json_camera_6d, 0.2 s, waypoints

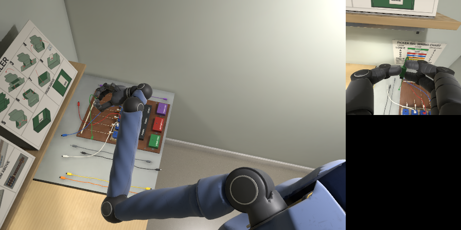R -373 -77 1336, -92 11 37, 13 -82 56, 6, tips 0 -15 158, 15 12 160, -15 13 160. Base. Camera 1557, 12 -54 -83
{"arm": {"position": [-0.373, -0.077, 1.336], "rotation": [-0.361, -0.566, -0.741, 0.131, -0.818, 0.561], "gripper": 0.006, "thumb": [0.000, -0.015, 0.158], "index": [0.015, 0.012, 0.160], "middle": [-0.015, 0.013, 0.160]}, "base": [0.000, 0.000, 0.000]}

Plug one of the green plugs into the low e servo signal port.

{"arm": {"position": [-0.373, -0.077, 1.336], "rotation": [-0.361, -0.566, -0.741, 0.131, -0.818, 0.561], "gripper": 0.000, "thumb": [0.000, -0.011, 0.156], "index": [0.015, 0.010, 0.158], "middle": [-0.015, 0.010, 0.158]}, "base": [0.000, 0.000, 0.000]}
